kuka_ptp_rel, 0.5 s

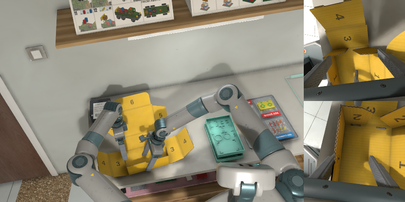R joints 95 7 -121 86 -77 38 -7, 614 109 20, 4 38 -93, 98 -18 -4, 82. L joints 89 26 -96 70 96 -91 -55, 694 200 97, -16 3 -99, 98 -14 -16, 128. Torso joints 672. Base. Camera -237 334 1473, 63 -21 -75, -40 -91 -7

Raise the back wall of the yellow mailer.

R: PTP_REL {A1 0.08, A2 0.03, A3 0.08, A4 0.03, A5 0.09, A6 0.10, A7 -0.04}
R: GRIP(81.8)
L: PTP_REL {A1 0.72, A2 7.38, A3 -1.99, A4 17.32, A5 -5.03, A6 6.99, A7 10.05}
SET_torso({t1 -1.3})
